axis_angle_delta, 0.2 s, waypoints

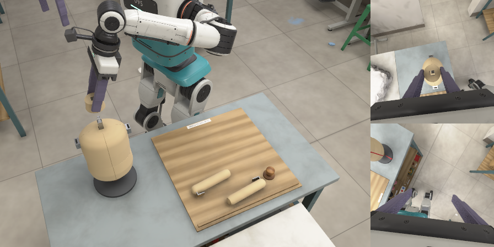R 412 -157 428, 0 0 -100, 0 -100 0, 128. L 561 291 408, 32 -13 -94, -39 -92 0, 50. Base. Camera 865 951 1078, -47 -46 -75, -70 71 0

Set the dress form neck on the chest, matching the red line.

right position: 0.0 0.0 0.0
left position: 0.2 0.1 -1.8; rotation: 0.00 1.00 0.07 0.3; gripper: 4.1
base: 0.0 0.0 0.0
